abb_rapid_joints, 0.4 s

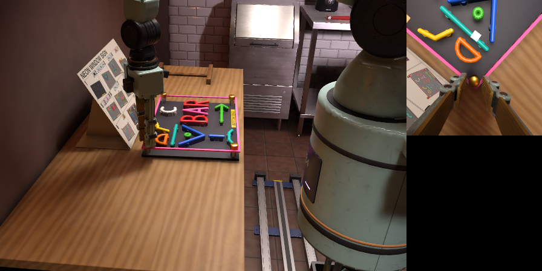R joints 30 56 119 -1 5 115, 593 -325 70, 0 0 -100, -58 81 0, 38. Torso joints 319. Base. Camera 330 779 694, 6 -87 -48, -100 -8 2
MoveAbsJ [29.9,56.0,118.8,-0.8,5.2,115.4], vmax, fine, tool0;
g_MoveTo 38.2;
Set_torso [318.9];
Set_base [0.0,0.0,0.0];

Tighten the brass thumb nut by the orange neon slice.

MoveAbsJ [30.1,52.2,120.2,-0.6,7.5,115.0], vmax, fine, tool0;
g_MoveTo 56.2;
Set_base [0.0,0.1,0.0];
